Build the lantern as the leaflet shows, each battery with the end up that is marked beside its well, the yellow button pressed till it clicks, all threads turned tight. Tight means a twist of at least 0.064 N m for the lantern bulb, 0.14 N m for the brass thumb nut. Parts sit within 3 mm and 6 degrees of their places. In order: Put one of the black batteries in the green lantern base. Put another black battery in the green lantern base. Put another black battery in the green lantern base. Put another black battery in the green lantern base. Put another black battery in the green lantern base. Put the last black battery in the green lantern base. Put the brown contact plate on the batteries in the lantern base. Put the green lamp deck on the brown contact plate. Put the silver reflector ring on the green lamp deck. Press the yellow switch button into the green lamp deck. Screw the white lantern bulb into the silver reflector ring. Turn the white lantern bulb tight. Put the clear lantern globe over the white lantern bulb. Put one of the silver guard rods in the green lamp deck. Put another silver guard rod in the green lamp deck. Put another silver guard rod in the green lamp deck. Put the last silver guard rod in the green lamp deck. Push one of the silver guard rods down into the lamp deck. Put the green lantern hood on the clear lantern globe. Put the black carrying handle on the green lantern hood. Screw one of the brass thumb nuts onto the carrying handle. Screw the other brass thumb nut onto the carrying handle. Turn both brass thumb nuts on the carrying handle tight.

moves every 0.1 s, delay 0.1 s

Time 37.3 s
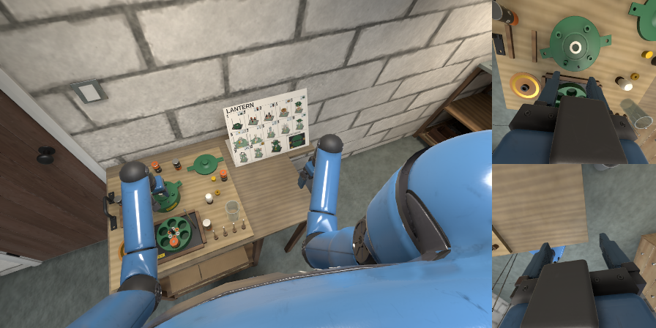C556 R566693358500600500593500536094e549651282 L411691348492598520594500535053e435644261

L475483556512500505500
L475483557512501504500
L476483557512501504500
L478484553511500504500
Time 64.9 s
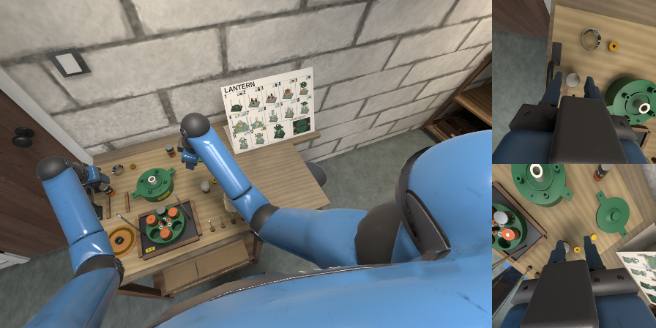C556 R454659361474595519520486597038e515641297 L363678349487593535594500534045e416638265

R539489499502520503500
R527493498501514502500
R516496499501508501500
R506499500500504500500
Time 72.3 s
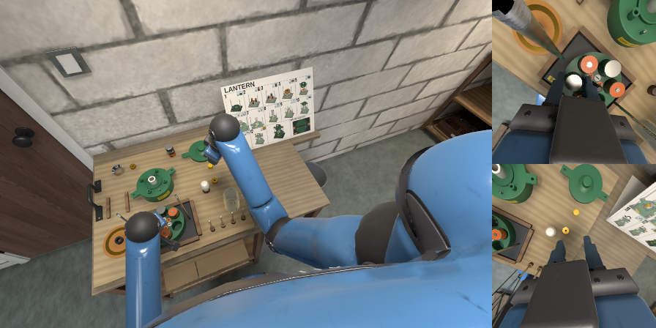C556 R473654362478593530551485585038e524646291 L420682305471592524563500578038e445652216

L501478505499501500500
L502477514499502500500
L504476528499505499500
L506476543499507499500
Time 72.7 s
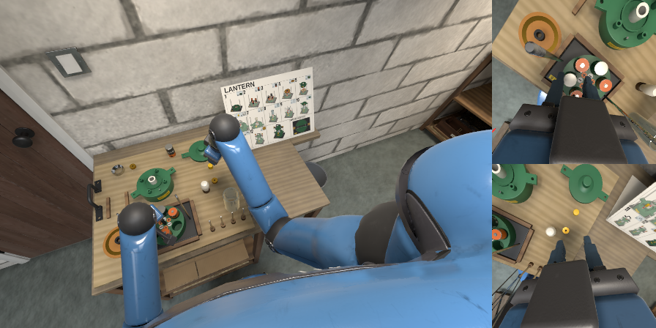C556 R473654362478593530551485585038e524646292 L420672308471593524564500577038e444653223

L506477553499508499500
L506479558499509499500
L504484559499510500500
L502491560500511500500
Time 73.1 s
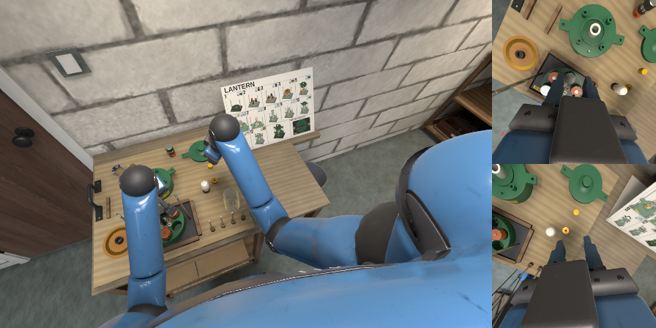C556 R473654361478593530551485585038e524646291 L423662330475593526573500568038e442650247

L498500560501511500500
L494508560502510500500
L490516559502510500500
L488522556503510500500
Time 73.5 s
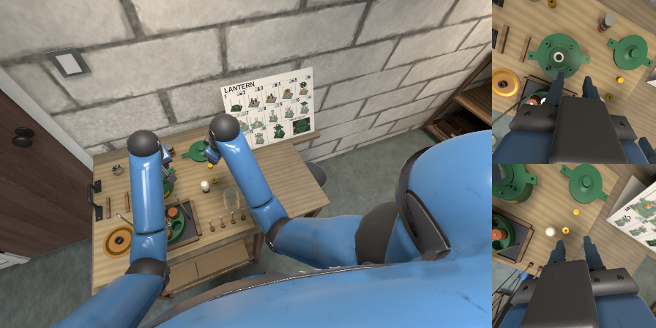C556 R473654362478593530551485585038e524646291 L422661357479593529583501556038e440642268

L487524555505511501500
L488523556506513501500
L490518553508514502500
L493511547511516504500
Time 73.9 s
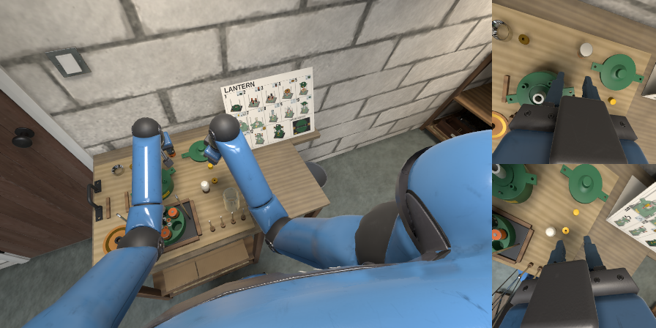C556 R473654361478593530551485585038e524646291 L417672385485591538592499538038e436629285

L496509535511514504500
L498511520507508503500
L499510508504504501500
L499506502
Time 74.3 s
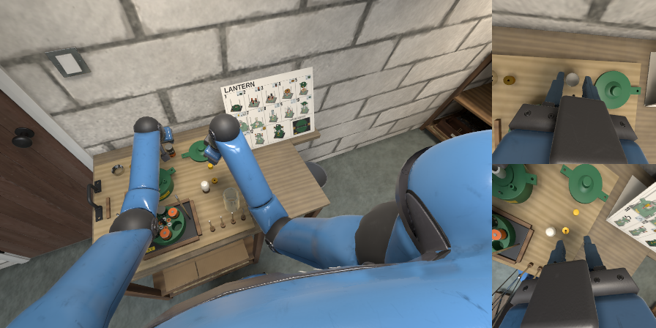C556 R473654361478593530551485585038e524646291 L415676397488586550597500523038e434625289

hold
hold
hold
L501507499500500500515
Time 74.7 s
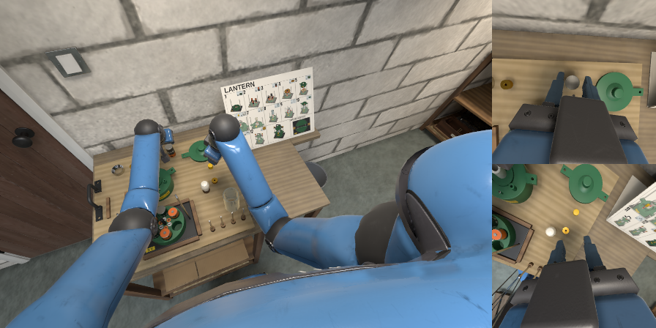C556 R473654361478593530551485585038e524646291 L415677398489585552598500522038e434625289

L501515498
L500516498
L500513499
L500511500
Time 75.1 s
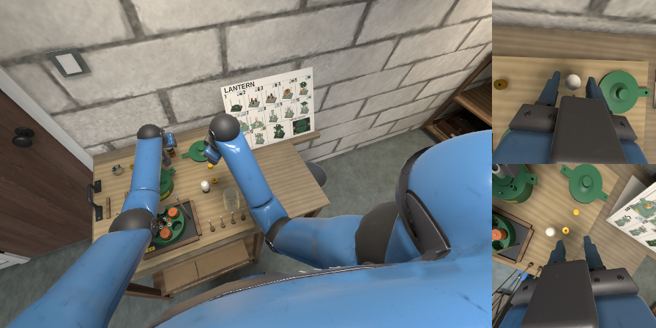C556 R473654361478593530551485585038e524646291 L415683398489585552598500522053e434625289

L500509500
L500505500
hold
hold
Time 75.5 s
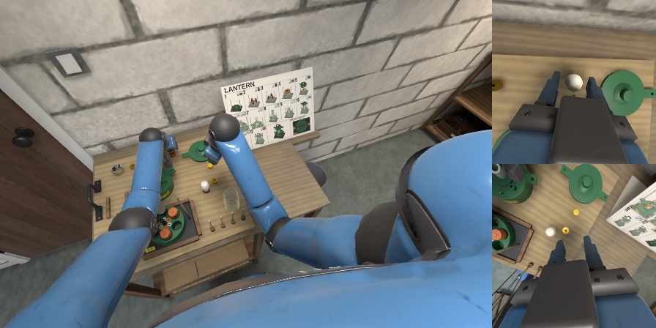C556 R473654361478593530551485585038e524646291 L415686398489585552598500522053e434625289

hold
hold
L500499500500500500475
hold
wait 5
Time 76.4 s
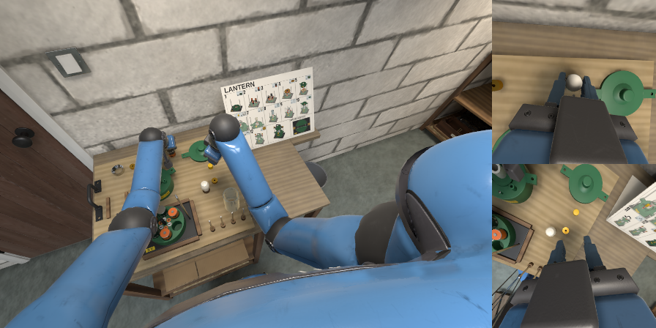C556 R473654361478593530551485585038e524646291 L415686398489585552598500522032e434625289

hold
L500493499500500500495
L500482499
L501468495501500500500
L502455487503501501500
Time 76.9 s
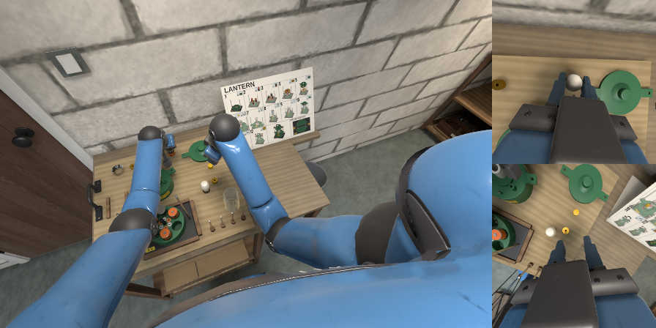C556 R473654361478593530551485585038e524646291 L415681397489585552598500522032e434627287

L504454475505502501500
L505464464507503501500
L506475455509504502500
L507485448510505502500
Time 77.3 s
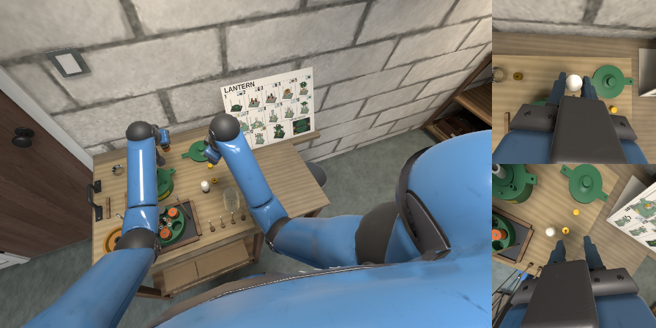C556 R473654361478593530551485585038e524646291 L417665388489581558598500519032e435636277

L508491444510506502500
L507492442508506502500
L508491441506507503500
L508491441503509503500
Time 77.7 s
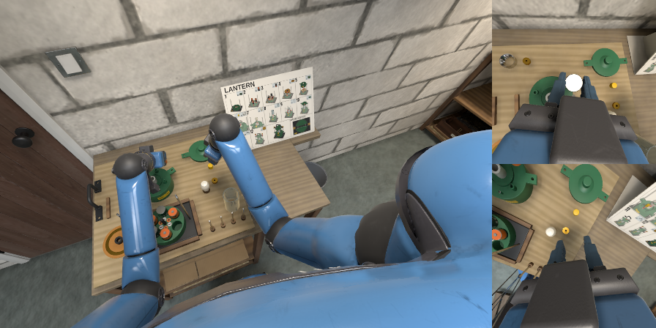C556 R473654362478593530551485585038e524646291 L420659361493571570600501509032e440650245

L511493441498511502500
L517499442494512501500
L523508443491513501500
L528515445488514501500
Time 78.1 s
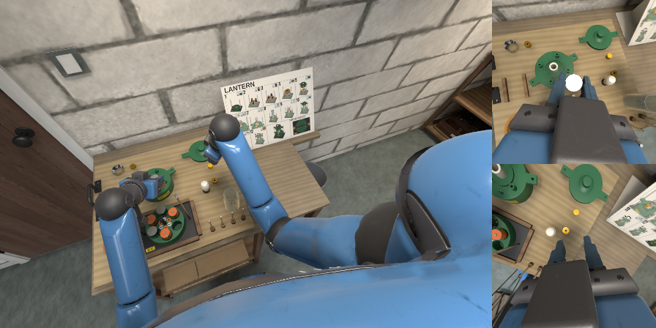C556 R473654362478593530551485585038e524646291 L425657338501573569600504495032e443653230

L528520451487513500500
L524525461489511499500
L518527471492509499500
L510524484496505499500
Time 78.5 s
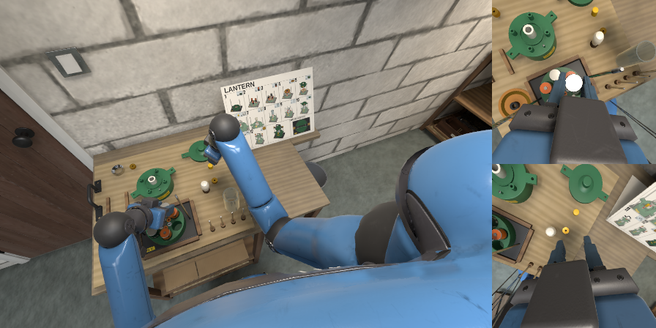C556 R473654362478593530551485585038e524646291 L436665317512583555597502476032e446652216

L504517494
L501508498499501500500
hold
L500499500500500500500
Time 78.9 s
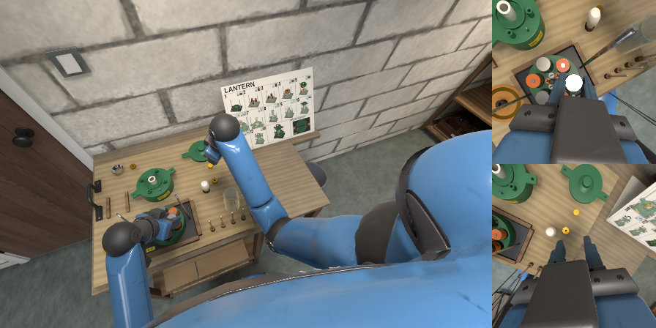C556 R473654362478593530551485585038e524646291 L439673313515585551596500471032e448652211

hold
L500501500
L500504500
L500505500
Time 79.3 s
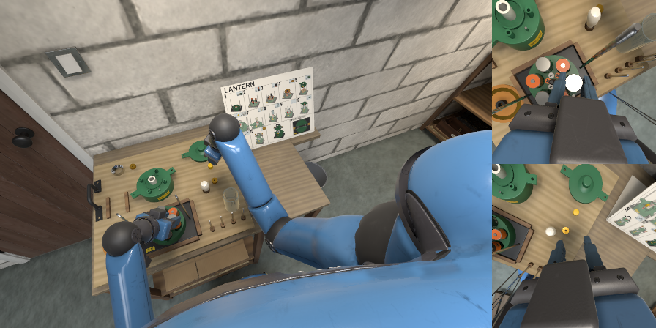C556 R473654362478593530551485585038e524646291 L439673313515585550596500471032e447652211

L500504500
L500504500
L500507499
L500510499
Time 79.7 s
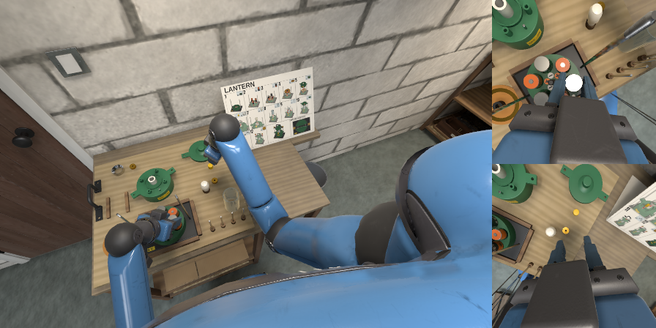C556 R473654361478593530551485585038e524646291 L439676313515585550596500471032e448652209

L500514500
L500514500
L500512499
L500508499
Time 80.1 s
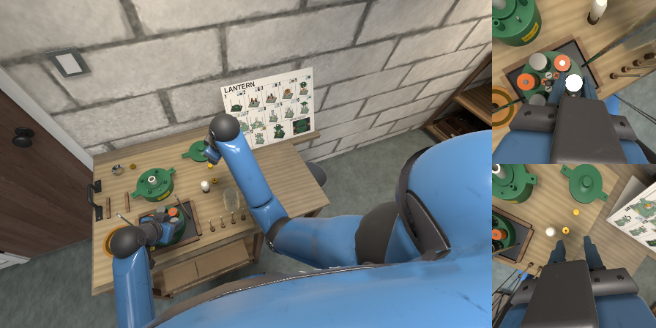C556 R473654361478593530551485585038e524646291 L439682313515585550596500471032e448651208

L500504500
L500500500
hold
hold
L500500500500500500510
L500500500500500500506
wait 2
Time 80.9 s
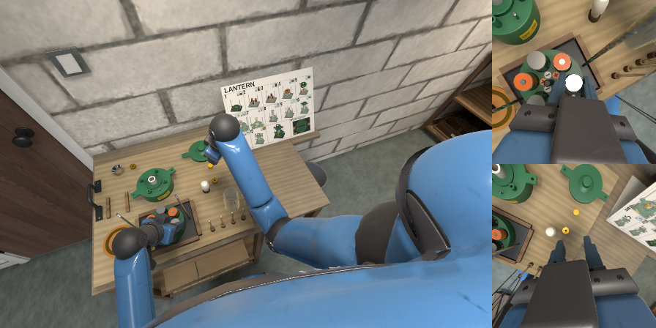C556 R473654362478593530551485585038e524646291 L439683313515585551596500471032e448651207

hold
hold
L500497500
L500489500
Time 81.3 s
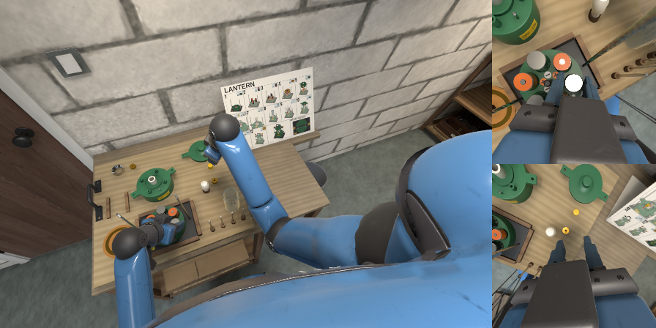C556 R473654361478593530551485585038e524646291 L439683313515585550596500471038e448651207

L500482500
L500479500
L497480496499500500500
L488486488497500499500
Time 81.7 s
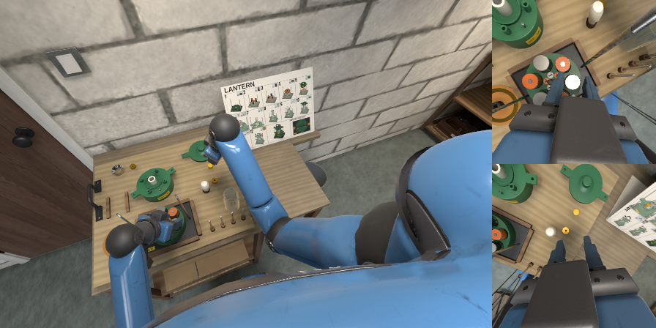C556 R473654362478593530551485585038e524646291 L439675313515585551596500471038e448652209

L476493478494500498500
L463500468491499497500
L454508465491497497500
L449519470492494499500
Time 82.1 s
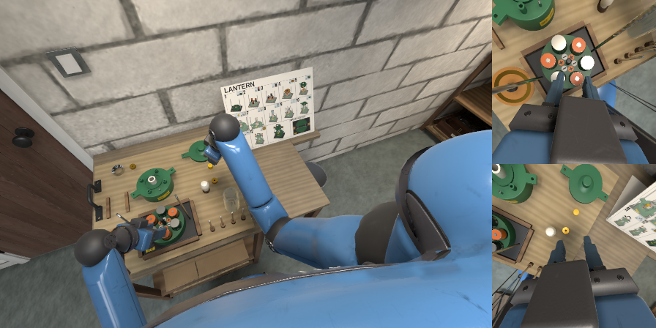C556 R473654362478593530551485585038e524646291 L426673302518589542596494473038e450652212

L446527481494489501500
L442527497495481503500
L442522510496476505500
R500500500 L449516517498476506500
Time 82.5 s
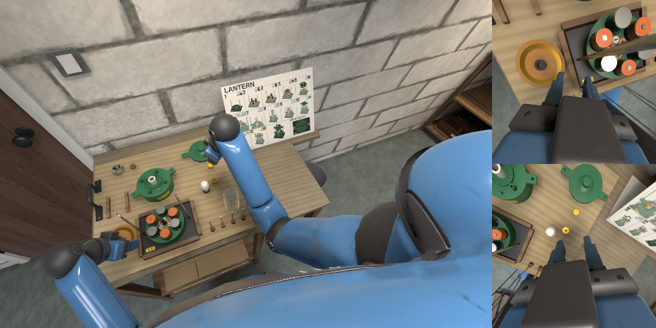C556 R473654362478593530551485585038e524646292 L402684296508592538600494494038e451652217

L461511518499479505500
L475509512500486504500
L486508507500492503500
hold
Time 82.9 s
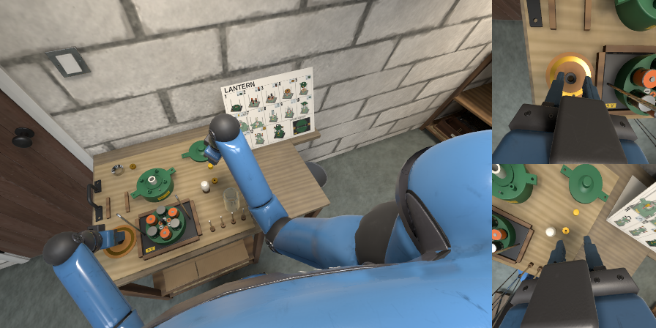C556 R473654361478593530551485585038e524646291 L387689302493593537598499520038e445653224

hold
hold
hold
L500508500500500500508
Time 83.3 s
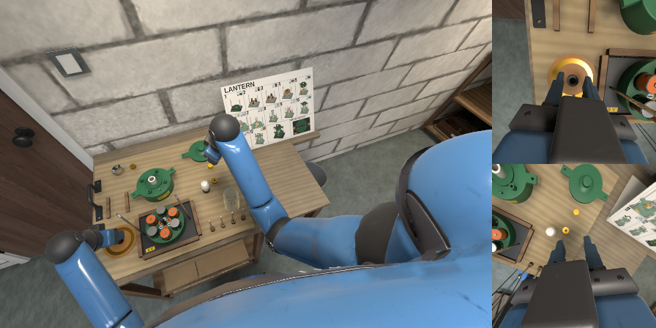C556 R473654361478593530551485585038e524646291 L386689303492593536598500522038e444653224

L500515499
L500516499
L500512500
L500506500
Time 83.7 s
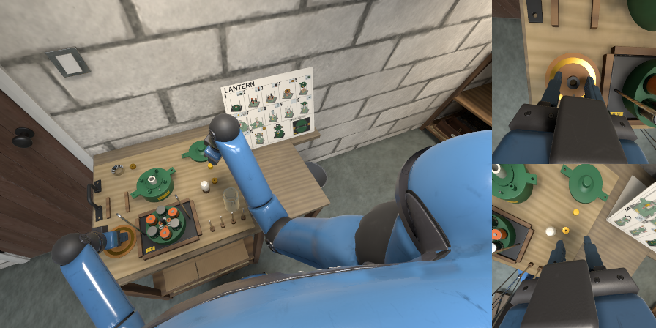C556 R473654361478593530551485585038e524646291 L386695303492593536598500522046e445653224

hold
hold
hold
hold
L500500500500500500474
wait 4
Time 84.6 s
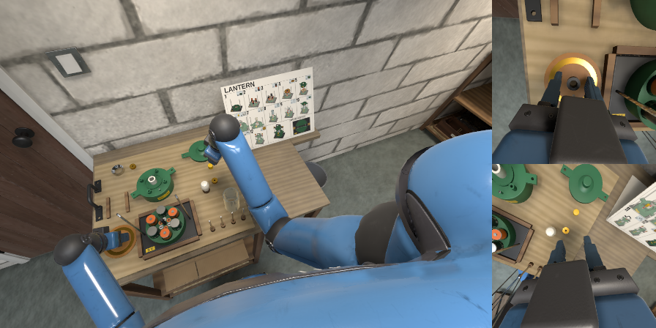C556 R473654361478593530551485585038e524646291 L386696303492593536598500522045e445653223

hold
hold
hold
L500494500500500500493
L500485500500500500504
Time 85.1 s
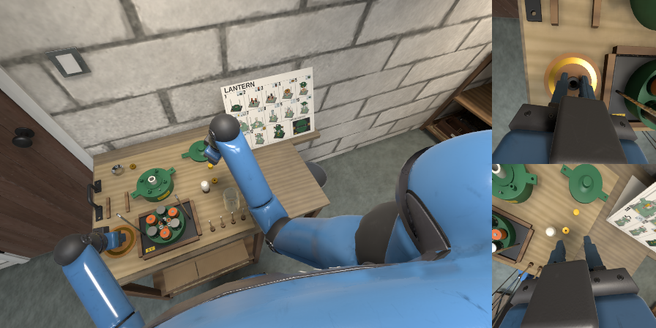C556 R473654361478593530551485585038e524646291 L386696303492593536598500522025e445653223

L500472503501501500500
L501459507501503500500
L501449515501505501500
L500445524502508501500
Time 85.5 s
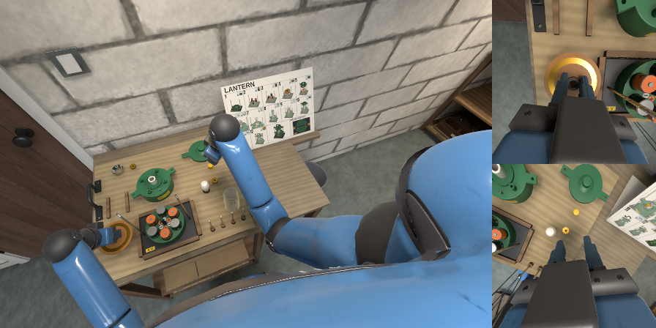C556 R473654361478593530551485585038e524646291 L387682305492592538598500519025e441653228

L502447534503510502500
L506452541503512502500
L516465543503512502500
L528482541503509502500
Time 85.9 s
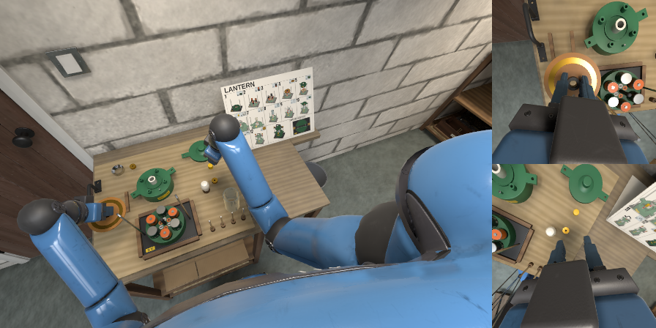C556 R473654361478593530551485585038e524646291 L388662318495591542600503506025e432651240

L540497534502507501500
L549508524501505500500
L551510507499506499500
L549503487497509499500
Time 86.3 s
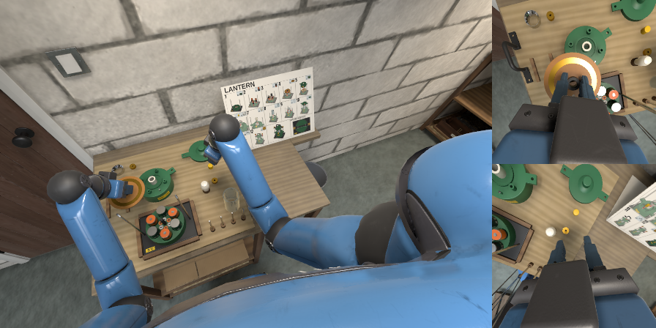C556 R473654361478593530551485585038e524646291 L407660333499590544600504493025e435650245

L543498471496511498500
L535498461496512498500
L526507463497511498500
L518522472497508498500
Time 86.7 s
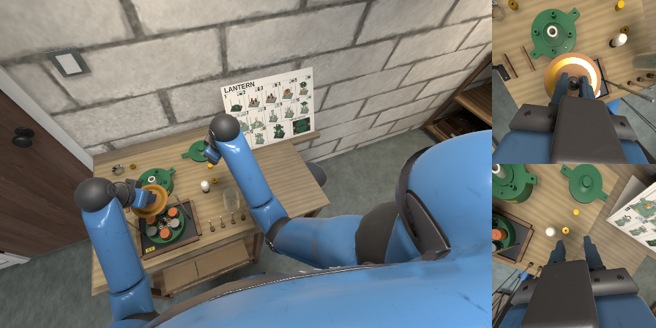C556 R473654361478593530551485585038e524646291 L423660323506592539598502479025e440652238

L510530483498505499500
L505527493
L501517498
L500507499
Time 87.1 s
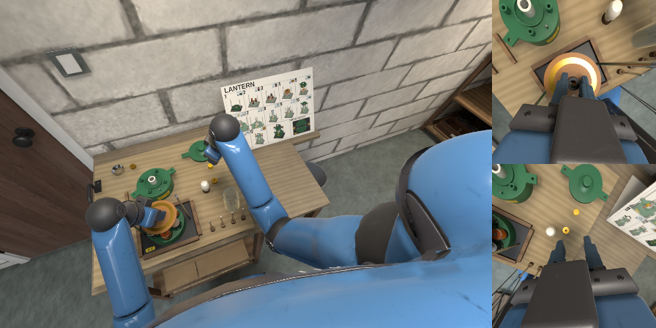C556 R473654361478593530551485585038e524646291 L428670315511593536596500471025e443653227

hold
hold
hold
hold
L500503500
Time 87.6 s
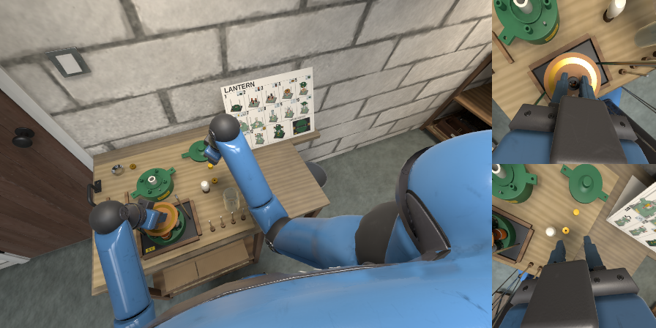C556 R473654361478593530551485585038e524646291 L428672315511593536596500471025e444653225

L500506500
L500506500
L500504500
L500505500
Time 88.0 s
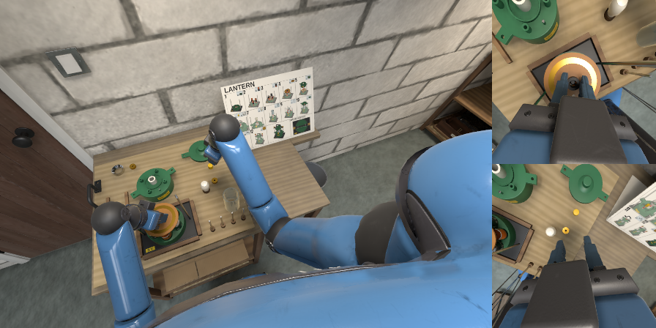C556 R473654361478593530551485585038e524646291 L428674315511593536596500471025e444653224

L500506500
L500507500
L500507500
hold
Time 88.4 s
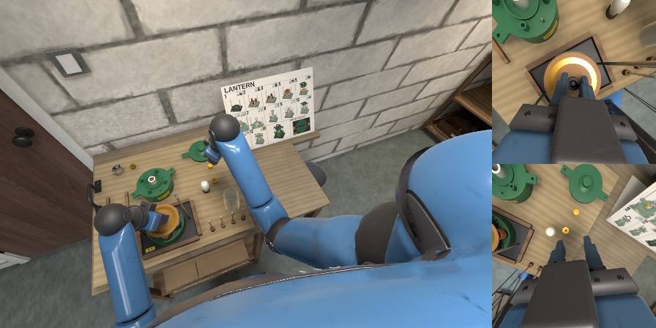C556 R473654361478593530551485585038e524646291 L428677315511593536596500471025e444653223

hold
hold
R500500500500500500509 L500500500500500500513
hold
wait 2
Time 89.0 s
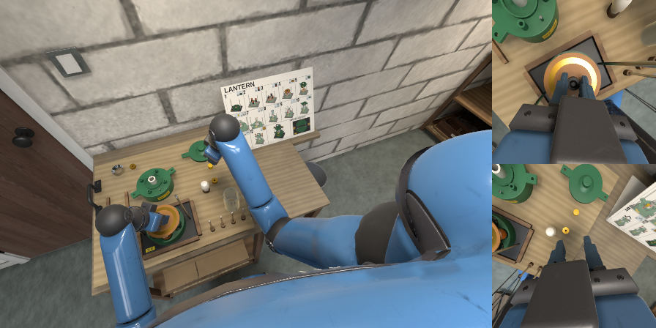C556 R473654361478593530551485585043e524646291 L428678315511593536596500471025e445653223

hold
hold
R494501499499499499500 L500495500
R484505497496497498500 L500487500
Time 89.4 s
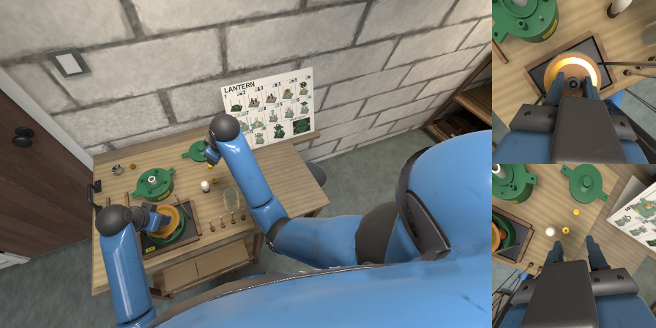C556 R473654361478593530551485585047e523646292 L428678315511593536596500471038e445653223

R470510495493494497500 L500482498499499500500
R456515493490490496500 L499481497499497500500
R448516493490488498500 L495487488498490500500
R444516493491488501500 L491495474497479500500
